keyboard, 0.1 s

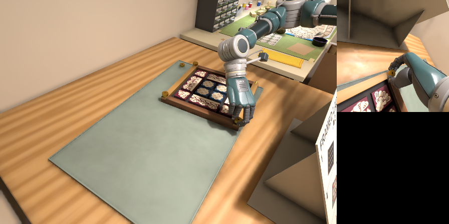R 247 469 508, 1 100 -3, 22 -3 -98, 16, tips 15 32 123, 24 62 126, 7 65 125, -10 40 59, -21 40 53. Base. Camera 522, 2 66 75, 100 -3 0

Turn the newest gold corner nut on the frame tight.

> e9 x15 little 0 1 -1
